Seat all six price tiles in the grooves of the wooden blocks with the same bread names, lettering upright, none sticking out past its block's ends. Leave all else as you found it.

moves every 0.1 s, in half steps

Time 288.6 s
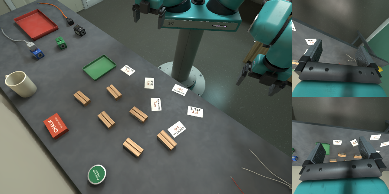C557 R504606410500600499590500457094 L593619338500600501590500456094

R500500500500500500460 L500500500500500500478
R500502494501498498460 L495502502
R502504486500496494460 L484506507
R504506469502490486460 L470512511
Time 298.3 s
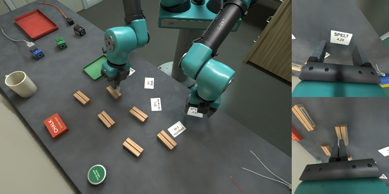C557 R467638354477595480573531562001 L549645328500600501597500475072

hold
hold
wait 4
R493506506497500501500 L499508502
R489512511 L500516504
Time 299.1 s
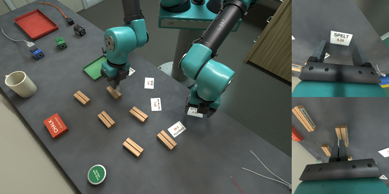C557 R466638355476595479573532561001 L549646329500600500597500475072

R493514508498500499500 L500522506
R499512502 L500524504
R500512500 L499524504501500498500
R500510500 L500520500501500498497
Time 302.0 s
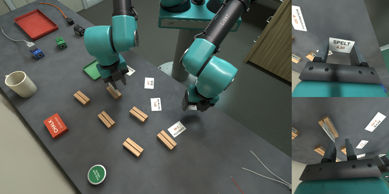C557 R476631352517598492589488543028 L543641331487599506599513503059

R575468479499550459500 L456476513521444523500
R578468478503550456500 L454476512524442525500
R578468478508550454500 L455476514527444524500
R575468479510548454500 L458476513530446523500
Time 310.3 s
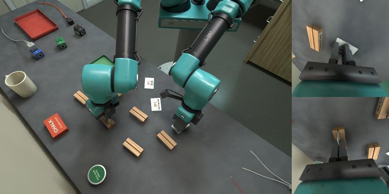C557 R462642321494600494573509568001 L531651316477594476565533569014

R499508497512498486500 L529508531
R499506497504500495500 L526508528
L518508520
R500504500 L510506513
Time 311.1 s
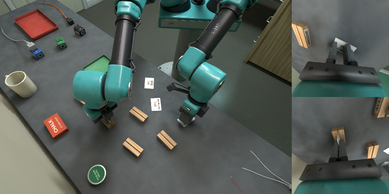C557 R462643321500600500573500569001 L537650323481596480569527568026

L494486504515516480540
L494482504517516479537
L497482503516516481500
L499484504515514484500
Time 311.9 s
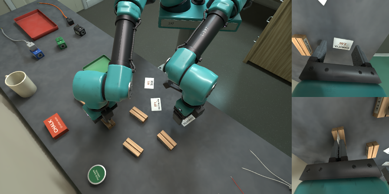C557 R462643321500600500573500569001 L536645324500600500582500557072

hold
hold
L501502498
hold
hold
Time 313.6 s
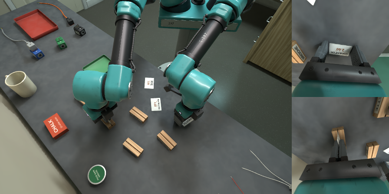C557 R462643321500600500573500569001 L538652325500600501582499557066

L500504500500500500497
hold
L501504498500500500497
hold
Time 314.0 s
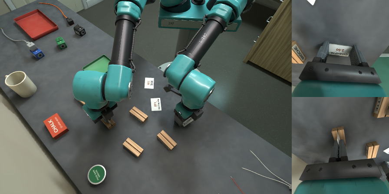C557 R462643321500600500573500569001 L538653325500600501582499557060

L500504500500500500497
hold
hold
R500502500498500499527 L500502500
R500500500 L500500500
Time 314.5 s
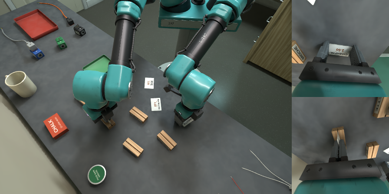C557 R462643321500600499573500569002 L538653325500600500582499557059

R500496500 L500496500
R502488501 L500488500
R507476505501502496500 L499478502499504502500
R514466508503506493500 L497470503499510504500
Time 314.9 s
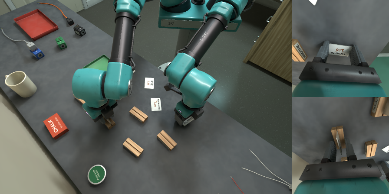C557 R463640322501600500573499568028 L538650325500600500583500556059

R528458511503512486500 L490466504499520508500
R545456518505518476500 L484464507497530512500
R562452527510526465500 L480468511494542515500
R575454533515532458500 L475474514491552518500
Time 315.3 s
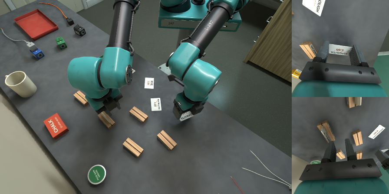C557 R472631326519598502580483557028 L535643327491600499593509536059

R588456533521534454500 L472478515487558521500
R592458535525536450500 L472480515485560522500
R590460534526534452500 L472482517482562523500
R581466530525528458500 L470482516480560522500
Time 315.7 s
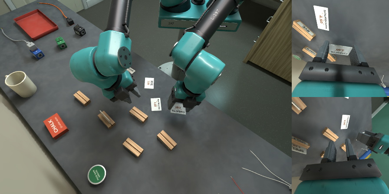C557 R491622333552585508580448530028 L528639331474596496596526490059

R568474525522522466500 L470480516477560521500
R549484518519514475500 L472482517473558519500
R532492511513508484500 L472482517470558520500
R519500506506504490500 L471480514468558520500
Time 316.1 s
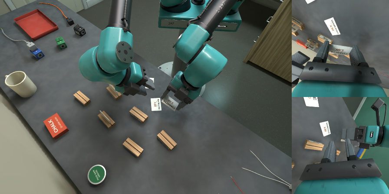C557 R503618337568572512571431513028 L522634334456590493576533444059

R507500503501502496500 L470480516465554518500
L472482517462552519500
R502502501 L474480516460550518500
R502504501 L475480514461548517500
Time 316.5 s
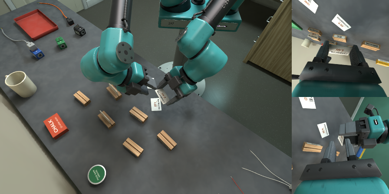C557 R504618337570571512570429512028 L516630338440579489543520412059

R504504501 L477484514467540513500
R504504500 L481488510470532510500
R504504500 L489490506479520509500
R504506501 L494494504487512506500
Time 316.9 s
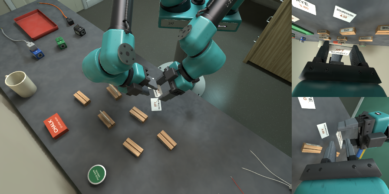C557 R505619337570571512570429512028 L512627340431572488519502402059

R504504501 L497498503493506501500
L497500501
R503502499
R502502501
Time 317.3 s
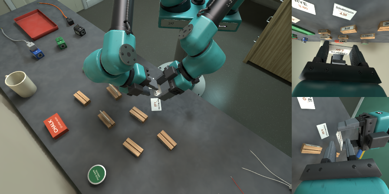C557 R506620338570571512570429512028 L511627340431571488517499401059

hold
hold
hold
R500502500502500490500
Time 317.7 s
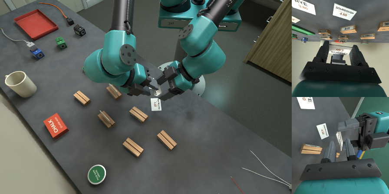C557 R506620338570570512569429512028 L511627340431571488517499401059

R503506499503500482490
R504510500504500480500
R508508501504500480488
R510512502502500486500
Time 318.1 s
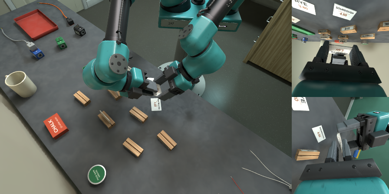C557 R507622338580559514558419510014 L511627340431571488517499401059

R512508503
R510506502501500498500
R508506501
hold
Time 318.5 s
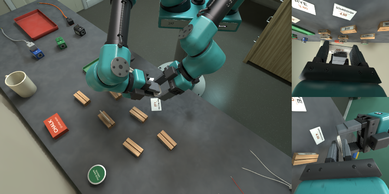C557 R509623338581557514557418510014 L511627340431571488517499401059

hold
R500500500500500500486
hold
hold
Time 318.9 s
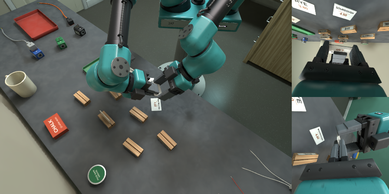C557 R509623338581557514557418510001 L511627340431571488517499401059

hold
hold
hold
L500500500500500500513
R500498500 L500498500
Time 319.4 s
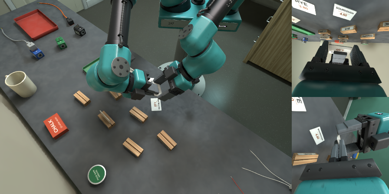C557 R509623338581558514557418510001 L511627340431571488516500401067

R499498497498500499500 L504496501
R493500495497498503500 L508494501
R488502487492496510500 L519494501500502496500
R486502477485494516500 L532492500502502490500
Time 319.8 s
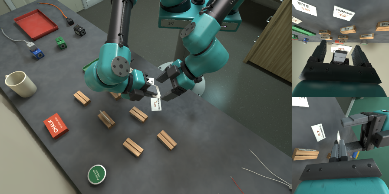C557 R507623336578562512560422515001 L514626341432573489516499401072

R481508467480492524500 L551492497502502479500
R477512456474490533500 L569496495502502468500
R475516445468484543500 L589504493504504458500
R474518436463478550500 L605508491506506448500
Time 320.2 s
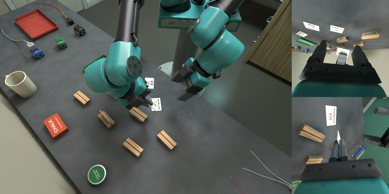C557 R502626326557582504576446536001 L531625339452588492512498401072

R474522431463476554500 L610512488506508442500
R470522430464474557500 L608514490506508442500
R471520428468472558500 L593512490505506450500
R471520428470472559500 L572510492506506459500
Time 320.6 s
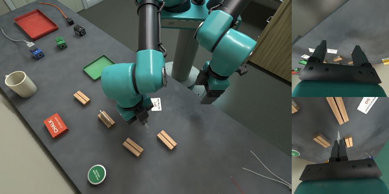C557 R496630310520597489579491561001 L552628337489599498506499400072

R472520435475474557500 L550506494505504472500
R475518440479476552500 L532504496503502482500
R480518449485480543500 L515502500
R484518459490486537500
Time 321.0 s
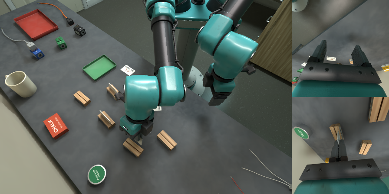C557 R491634299488597477565525572001 L558628336500600500504500400072

R490516470492490525500
R493514480496494516500
R495510491497498507500
R499508497
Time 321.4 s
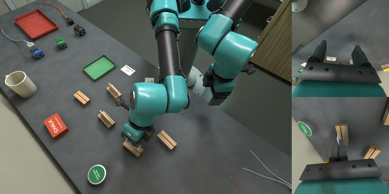C557 R490637295479594473559534573001 L558628336500600500504500400072

R498504499499500502500 L500500500
hold
hold
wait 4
R502504501501498496500
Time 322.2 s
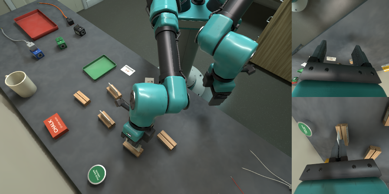C557 R490637295478594474559534573001 L558628336500600500504500400072

R502506501502498494500
R500508500
R500508500501500498500
R500508500
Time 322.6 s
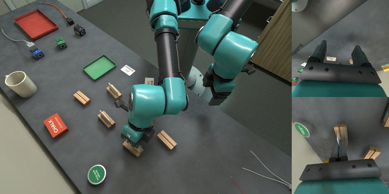C557 R490639295481595474559532574001 L558628336500600500504500400072

R500506500
R500506500
R500506500
R502504501
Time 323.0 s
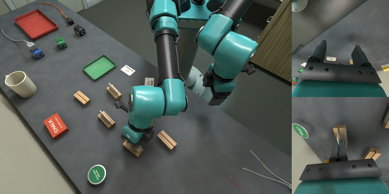C557 R490640295481595475559532574001 L558628336500600500504500400072

R501504503
R503504503
R501504503500500500512
R502502501
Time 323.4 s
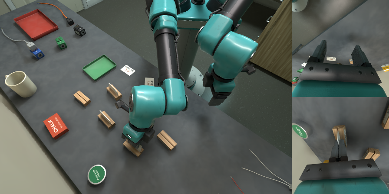C557 R490641296481595474559532574002 L558628336500600500504500400072

hold
hold
hold
R496498494
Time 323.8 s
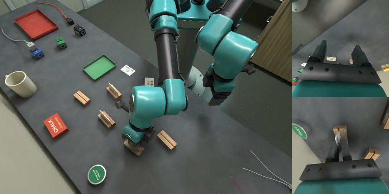C557 R490641296481595474559532574013 L558628336500600500504500400072

R491496490497500501500
R491496490497500503500
R493496491497500503500
R495502491
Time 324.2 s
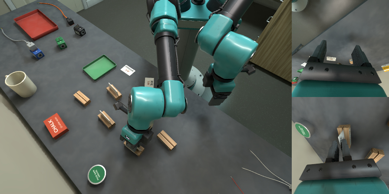C557 R489640294480594473559534574013 L558628336500600500504500400072

R495502496
R498504499499500502500
hold
hold
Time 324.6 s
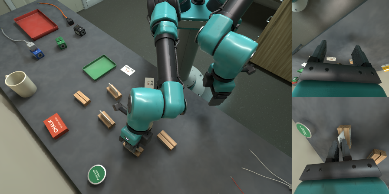C557 R488640293479594472558535573013 L558628336500600500504500400072

hold
R502494501
R503486503
R501478507500502496500
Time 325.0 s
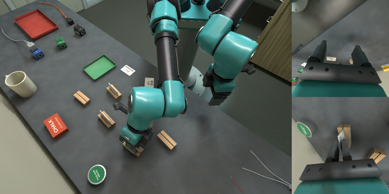C557 R488639293479594472558535573013 L558628336500600500504500400072

R499470513499506493500 L498500499
R496466520498514484500 L488504502
R495462528497520475515 L475508503
R491464537496528466500 L455512504
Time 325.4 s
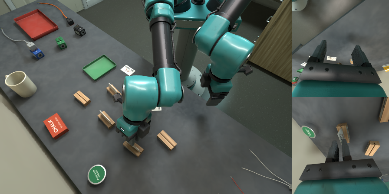C557 R488632298487595472569529566016 L555629337500600500504500400072

R490466546499534459500 L437516507
R486472550502540451500 L413522508
R486474555505544446500 L395526509
R486474557510546444500 L385530512
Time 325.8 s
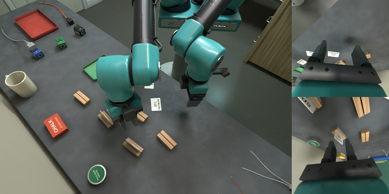C557 R485626309513595472591500542028 L537634338500600500504500400072

R486472557514546443500 L388530511
R486474557516544444500 L399532509
R485472559521542444500 L413532508
R486474555524538445500 L435530506
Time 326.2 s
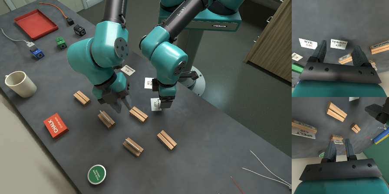C557 R482620321543586473590458508028 L515641341500600500504500400072

R488474551524534451500 L455524505
R489478543521528459500 L476518501
R490482535521522465500 L489512500
R495488524514514476500
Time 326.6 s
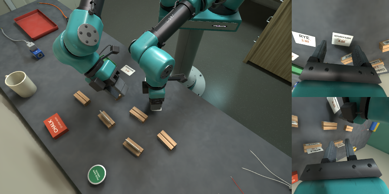C557 R480615331562574475571433480028 L508645341500600500504500400072

R497494514508508486500 L500500500
R497498507505502493500
hold
hold
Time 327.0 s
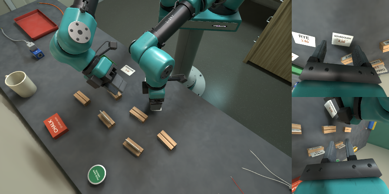C557 R479614333566571475566429475028 L508645341500600500504500400072

hold
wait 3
L501508498
L500516496
L500522496501502498500
